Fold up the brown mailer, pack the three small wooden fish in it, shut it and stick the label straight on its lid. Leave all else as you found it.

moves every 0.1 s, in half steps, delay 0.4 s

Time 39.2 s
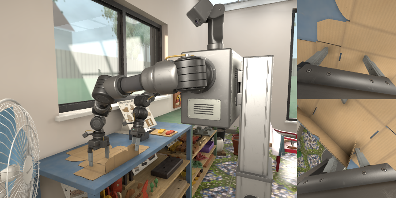C505 R478602535483594471455518587048e532507588 L432610512500600500551500586109e454509463

R503504490509458514500
R500504497504480505497
R497502500
R498502499498500499540
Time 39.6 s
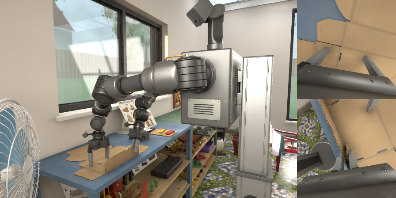C505 R478603530481593468422505563013e531507587 L432610512500600500551500586109e454509463

R498502499498500499540
R498502499498500499540
R498502499498500499540
R497502500498500499534
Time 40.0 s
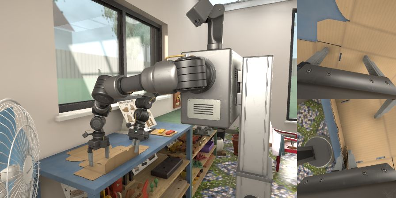C505 R478603529480593469414499552011e530506586 L432610512500600500551500586109e454509463

hold
hold
hold
R498500503
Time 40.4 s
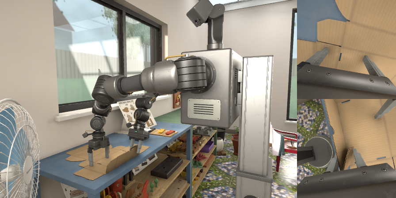C505 R478603529480593468414500552048e530506587 L432610512500600500551500586109e454509463

R501484508
R503460517500504497500
R502430531499516494500
R497416545497532488500
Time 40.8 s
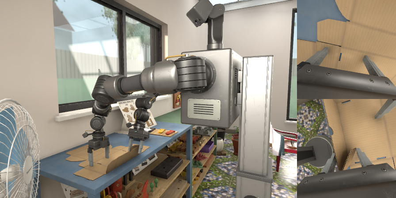C505 R478603529480593468414500552060e530506587 L432610512500600500551500586109e454509463

R481436560495560479500
R465474568496586472500e497478498 Le504514505
R455502576498600466500
R452510576499602464500
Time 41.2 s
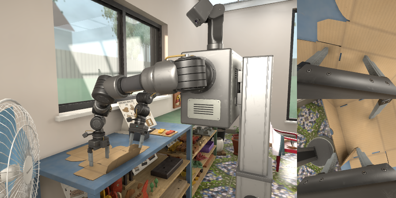C505 R479594533480593469418502557060e533501589 L432610512500600500551500586109e454509463

R452516576499604464500
R450524575501602468500
R446544574505586479500
R440564572511568488500
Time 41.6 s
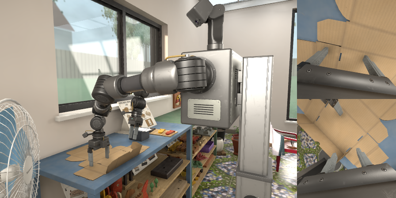C505 R473588546483596477464515592060e533495590 L432610512500600500551500586109e454509463

R439586570517552497500
R442592562519542501500
R461568541513526502500
R480532517
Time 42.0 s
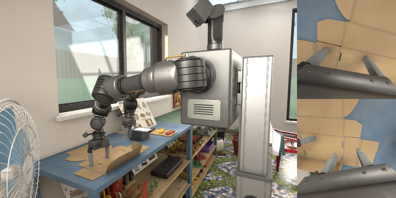C505 R463593560489599487529515595060e526500583 L432610512500600500551500586109e454509463

hold
hold
hold
hold
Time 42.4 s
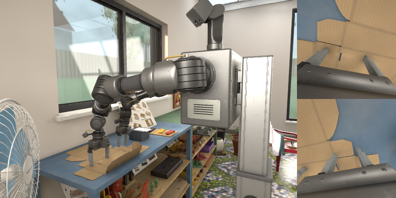C505 R455607570488599498551508586060e518512569 L432610512500600500551500586109e454509463

R495504504
R495506504
hold
hold
hold
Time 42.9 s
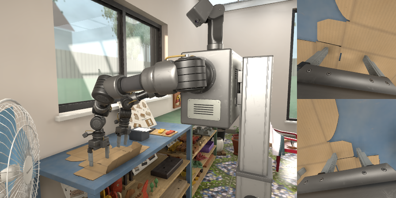C505 R454607570488599499551507586060e518512569 L432610512500600500551500586109e454509463

R491512499
R485520494501498498500
R483518490
R483510485
R485508487
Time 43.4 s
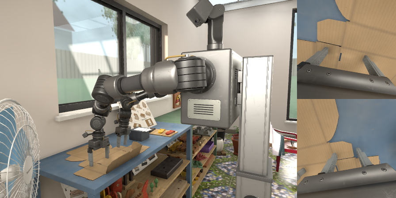C505 R454608570487599499551507586060e518513568 L432610512500600500551500586109e454509463

R488506486
hold
R491504489
R491502489
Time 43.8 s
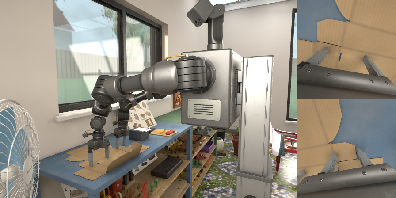C505 R452609569488599500550506586061e515515563 L432610512500600500551500586109e454509463

R489498487 L500524497
R489492487
R489488487
R488482486495498504500
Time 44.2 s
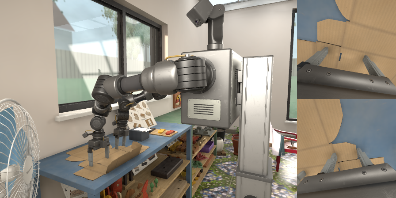C505 R452610568489599501551505586062e515515561 L432610512500600500551500586109e454509463

R486480485492498504500
R486476482489498505500
R485474479488498506500
R484472478487498508500 L501524498
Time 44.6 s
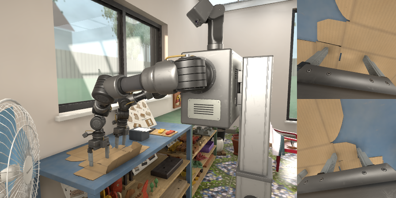C505 R452608568489599501551505586062e515514562 L432610512500600500551500586109e454509463

R485476479487498508500
R495488496484498508500
R507506515484498508500
R513532527483498510500
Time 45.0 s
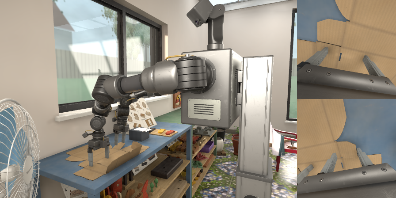C505 R451602567486599497550509586062e516510566 L432610512500600500551500586109e454509463

R512548528486500509500
R505550516489500505500
R496536502
R489520487
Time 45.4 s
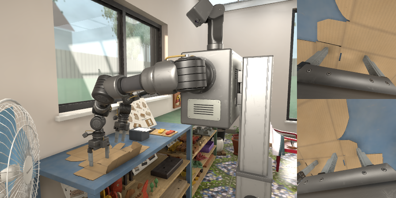C505 R451600567482598489548519586060e520509573 L432610512500600500551500586109e454509463

R487508483
R486500482495498504500
R490490490488498506500
R492476494482498511500
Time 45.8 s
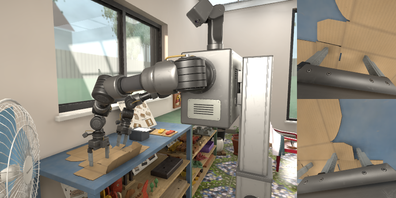C505 R453607570479596483547525584061e523515576 L432610512500600500551500586109e454509463

R490462493477498515500
R488454486473498517500
R483454480474496516500
R478460469479496512500
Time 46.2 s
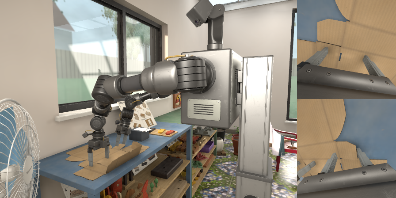C505 R452607568477595481546528584061e524515576 L432610512500600500551500586109e454509463

R471470462485498507500
R467484454492500504500
R465496450
R468508452
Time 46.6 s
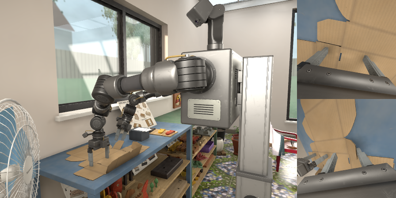C505 R450597564468587463540548578061e530514585 L432610512500600500551500586109e454509463

R470518456
R471526462502500497500
R475534467506500495500
R478538472513502492500
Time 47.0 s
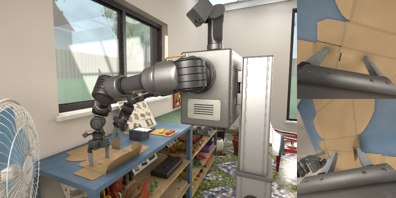C505 R444593555465584459539553576060e528513582 L432610512500600500551500586109e454509463

R482542477517502490500
R485540484519502487500
R487532491522502487500
R491520496516502492500
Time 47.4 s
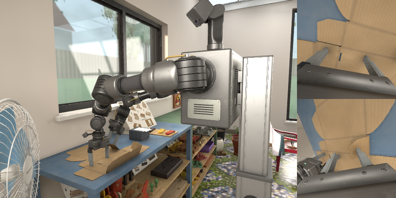C505 R440598547467586462540550577060e522516574 L432610512500600500551500586109e454509463

R494506501508502496500
R500488510504502498500
R506468519505502496500
R512452528
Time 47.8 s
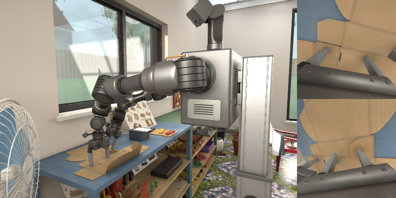C505 R438604544473592472544537582060e514517560 L432610512500600500551500586109e454509463

R515446533502500497500
R519444539
R517444537
R511464525
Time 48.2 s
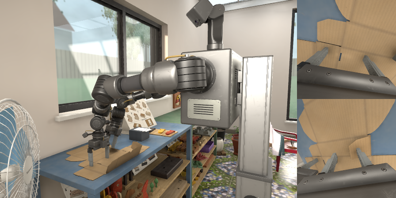C505 R439600546475594478546531583060e514514559 L432610512500600500551500586109e454509463

R502486511
hold
hold
hold
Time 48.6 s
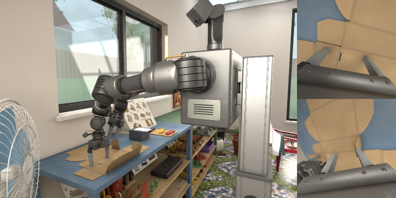C505 R443589553476595479546530584060e518506570 L432610512500600500551500586109e454509463

hold
R515502483508462503500 L501502498
R531502468515424506500e503470510 L504476495501500498471
R543500457520404507500e504460505 L521438478506496495500
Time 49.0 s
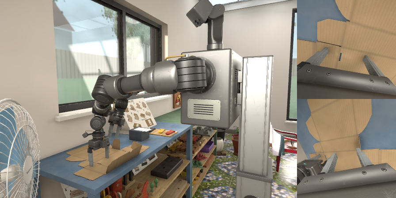C505 R443588553476595479546530584060e518504571 L432610512500600500551500586109e454509463

R547496455520402507500e498458496 L541406458514492491500
R549498454520400510500 L562404439521490488500
R543510457520402510530 L575420428521492485491e443450362
R542538463516404509500 L586442426515494489500e463464381
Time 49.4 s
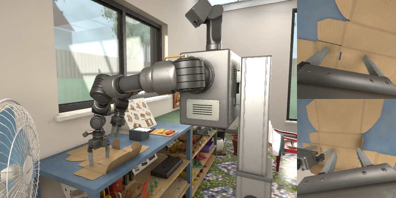C505 R446589550480596478516525595060e519502572 L432607512501600500551499586110e453508462

R540566469512406511500 L595460431508498493500e476476411
R540594475509406511500 L608480433501502498500e491492449
R534600480506416512500e494560488 L608490443496506502500e493494482
R521578488504446508500e497558490 L574496463
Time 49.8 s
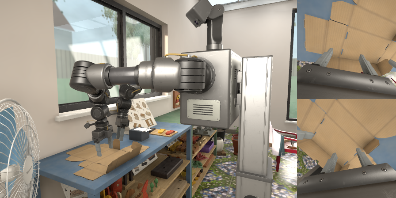C505 R455589542487597481458512590060e518494572 L443592501506599512546487588081e441496438

R508548496502478504500
R500524500
R501522498 L500502500
hold
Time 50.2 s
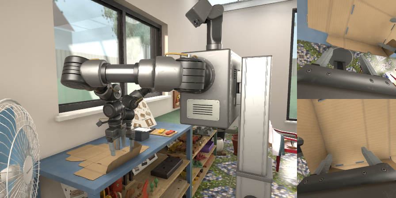C505 R462604537492598481413502549090e516500568 L463586489507599515546483587081e438492426

hold
R501522498
hold
hold
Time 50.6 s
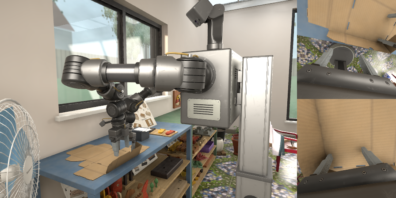C505 R463609536492598481408500540090e516504568 L467586486507599514547484587081e438492427

hold
hold
L495502504
hold
L495504504
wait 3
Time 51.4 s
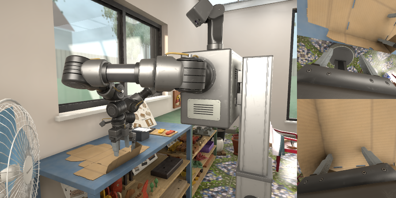C505 R463609536492598482408500540090e516504567 L467586487507599514547484587081e438492427

L496530502
L493562502498500499500
L486582505
L479574509500500500508
L472550512502506501500
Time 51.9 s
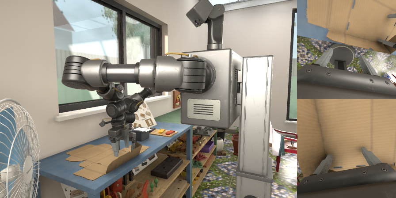C505 R463609536492598482408500540090e516504567 L467586487507599514547484587081e438493427

L465526511502512501514
L462508514502520504500
L462504514502528504500
L467500518506538505500e500484507
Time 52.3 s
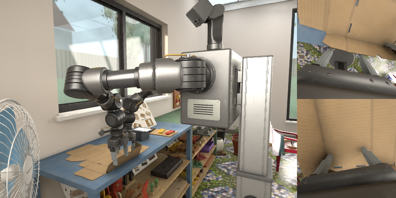C505 R463609536492598482408500540090e516504567 L465599488508599513547485587081e439502429

L473498517510548503497
L480498520515554503500
L483498523518556503488
L488500526519556504500
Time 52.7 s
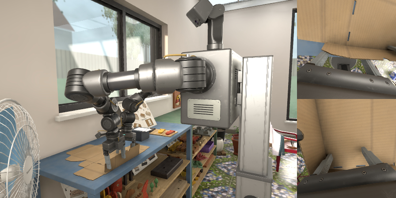C505 R463609536492598482408500540090e516504567 L458602490508599514558484580095e439503429

L492502529518556506487
L499504529520556507500
L498506526520556510481
L507508525521554508500
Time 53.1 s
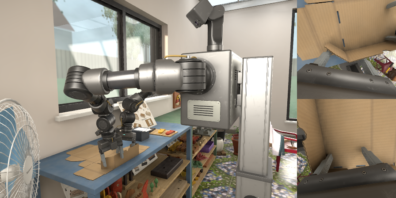C505 R463609536492598482408500540090e516505568 L455602493511598519582480554083e439501429

L510512524520554510490e502500504
L515512521519554511490
L520512517518556516490
L523508509516560519469
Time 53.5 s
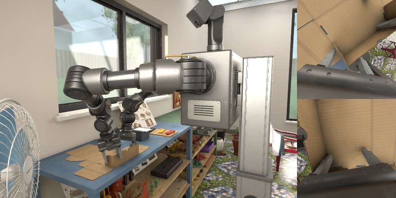C505 R463609536492598482408500540090e516505568 L455601498516595526597480516058e439501428

L522504504513562519500
L512502501508542513500
L500502503504518505500
hold
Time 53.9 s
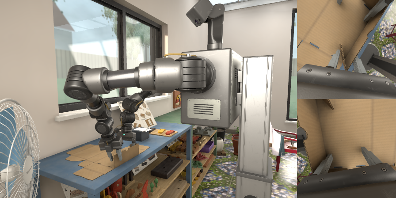C505 R463609536492598482408500540090e516504567 L458603501518593532597489477038e439501430

L497502500500500500540
L497502500500500500540
L497502500500500500540
L497502500498500499531
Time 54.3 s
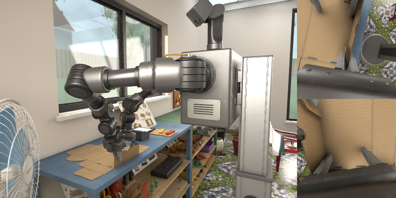C505 R463609536492598482408500540090e516504567 L461603502519593532586500449012e439500431

hold
hold
L499500502
L495484496
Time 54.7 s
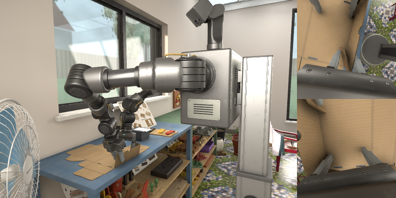C505 R463609536492598482408500540090e516504567 L461603502519593532586501449043e439500431

L488462489501498498500
L472432484498486496500
L457414484491468491500e494434464
L439436492482440487500e499448484
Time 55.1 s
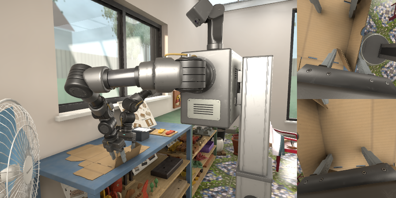C505 R463609536492598482408500540090e516504567 L461603501519593532586500449060e439500431

L426472500476414482500e502478504
L415500505473400483500
L408508507470398483500
L408516507470396483500
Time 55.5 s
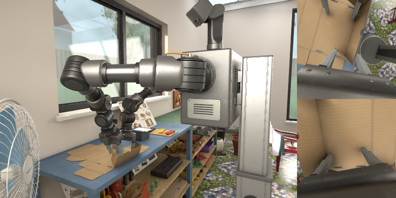C505 R463609536492598482408500540090e516504567 L457591499518593532591497458060e438491425

L413522511472400484500
L411544514478414493500
L409564520484432505500
L409586523489446515500
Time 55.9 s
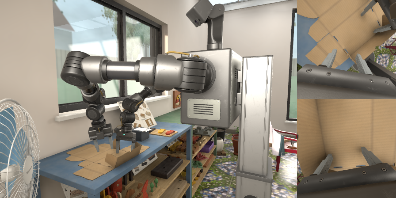C505 R463609536492598482408500540090e516504567 L441588498511596525597484520060e439490428

L419590523493456517500
L447564515496474512500
hold
L492508504
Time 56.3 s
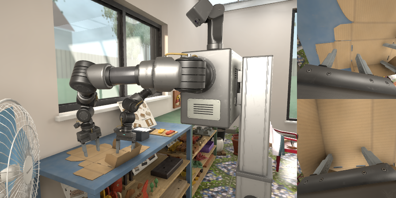C505 R463609536492598482408500540090e516504567 L426593500507599515570484569060e441498440

hold
hold
L493514510500504500500
L490524517499506502500
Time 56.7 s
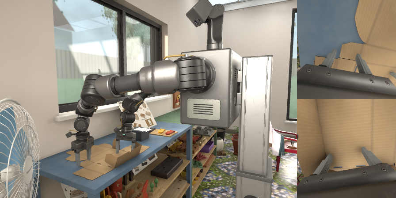C505 R463609536492598482408500540090e516504567 L413607503496599511551493586060e446509450

L496522522
L503512520
L507506518
L505506514
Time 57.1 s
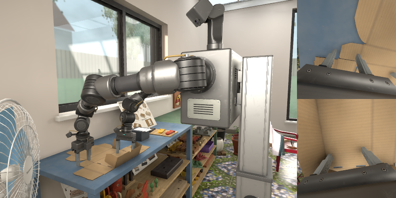C505 R463609536492598482408500540090e516504567 L413607504495599511552493585060e447509451

L505504511
L505502511
L503500510
R501522498 L503498510
